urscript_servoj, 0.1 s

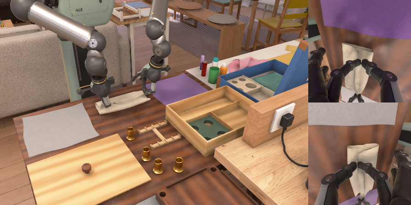R joints 99 22 -120 73 -68 35 -35, 559 -143 851, -29 19 -94, -95 4 30, 0, tips 0 -15 144, 23 80 144, 0 1 146, -23 81 144. L joints 100 6 -126 63 -63 44 -32, 571 55 853, -31 -16 -94, 95 -5 -30, 0, tips 0 13 144, 23 -81 143, 0 -4 147, -23 -80 144. Torso joints 698. Base. Camera 1503 -515 1505, -70 46 -55, 55 83 0
servoj([1.7197, 0.3772, -2.0935, 1.2683, -1.1914, 0.6160, -0.6032]) # right
rq_move(255) # right
set_thumb([0.000, -0.015, 0.144]) # right
set_index([0.023, 0.080, 0.144]) # right
set_middle([0.000, 0.001, 0.146]) # right
set_ring([-0.023, 0.081, 0.144]) # right
servoj([1.7384, 0.1127, -2.1974, 1.1048, -1.0985, 0.7640, -0.5615]) # left
rq_move(255) # left
set_thumb([0.000, 0.013, 0.144]) # left
set_index([0.023, -0.081, 0.143]) # left
set_middle([0.000, -0.004, 0.147]) # left
set_ring([-0.023, -0.080, 0.144]) # left
set_torso([0.698])
set_base([0.000, 0.000, 0.0000])

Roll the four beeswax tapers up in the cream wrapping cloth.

servoj([1.7166, 0.3620, -2.1016, 1.2389, -1.1926, 0.6291, -0.6170]) # right
set_thumb([0.000, -0.010, 0.143]) # right
set_middle([0.000, -0.007, 0.142]) # right
servoj([1.7344, 0.0965, -2.2115, 1.0725, -1.0984, 0.7824, -0.5749]) # left
set_thumb([0.000, 0.009, 0.143]) # left
set_index([0.023, -0.080, 0.144]) # left
set_middle([0.000, 0.005, 0.142]) # left
set_ring([-0.023, -0.081, 0.144]) # left
set_base([0.000, 0.000, -0.0004])
